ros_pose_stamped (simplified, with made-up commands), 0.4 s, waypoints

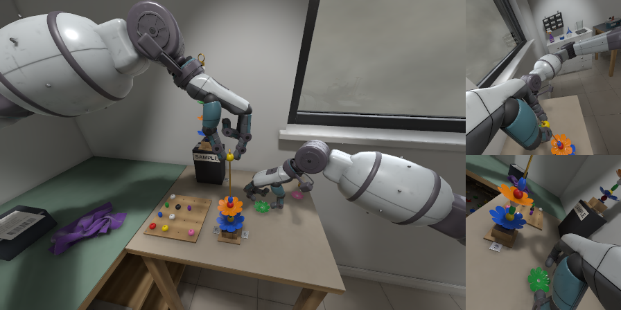R 690 -25 825, 1 0 -100, 28 96 0, 34, tips 24 21 139, 23 96 140, 9 55 93. L 571 75 1095, -16 -6 -98, -38 93 0, 4, tips 23 -40 153, 24 -73 154, 9 -55 79. Base. Head 10 30. Camera 263 15 1268, 85 15 -50, 17 -99 0
right_pose: {position: {x: 0.6899, y: -0.0249, z: 0.8248}, orientation: {x: 0.143, y: 0.990, z: 0.002, w: 0.003}}
right_gripper: {position: 0.0341}
right_thumb: {thumb_x: 0.0238, thumb_y: 0.0206, thumb_z: 0.1387}
right_index: {index_x: 0.0233, index_y: 0.0957, index_z: 0.1400}
right_middle: {middle_x: 0.0086, middle_y: 0.0546, middle_z: 0.0925}
left_pose: {position: {x: 0.5709, y: 0.0748, z: 1.0949}, orientation: {x: 0.192, y: -0.977, z: 0.016, w: 0.086}}
left_gripper: {position: 0.0036}
left_thumb: {thumb_x: 0.0227, thumb_y: -0.0401, thumb_z: 0.1528}
left_index: {index_x: 0.0244, index_y: -0.0727, index_z: 0.1544}
left_middle: {middle_x: 0.0089, middle_y: -0.0554, middle_z: 0.0785}
base: {forward: 0.0000, left: 0.0000, turn_left: 0.000}
head: {pan: 0.171, tilt: 0.521}

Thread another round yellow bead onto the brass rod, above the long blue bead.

right_pose: {position: {x: 0.6904, y: -0.0249, z: 0.8256}, orientation: {x: 0.143, y: 0.990, z: 0.002, w: 0.003}}
right_gripper: {position: 0.0344}
right_thumb: {thumb_x: 0.0234, thumb_y: 0.0203, thumb_z: 0.1386}
right_index: {index_x: 0.0232, index_y: 0.0958, index_z: 0.1399}
right_middle: {middle_x: 0.0086, middle_y: 0.0546, middle_z: 0.0926}
left_pose: {position: {x: 0.5713, y: 0.0744, z: 1.0388}, orientation: {x: 0.191, y: -0.974, z: 0.023, w: 0.117}}
left_gripper: {position: 0.0000}
left_thumb: {thumb_x: 0.0239, thumb_y: -0.0518, thumb_z: 0.1497}
left_index: {index_x: 0.0261, index_y: -0.0614, index_z: 0.1505}
left_middle: {middle_x: 0.0089, middle_y: -0.0555, middle_z: 0.0785}
base: {forward: 0.0001, left: -0.0001, turn_left: 0.000}
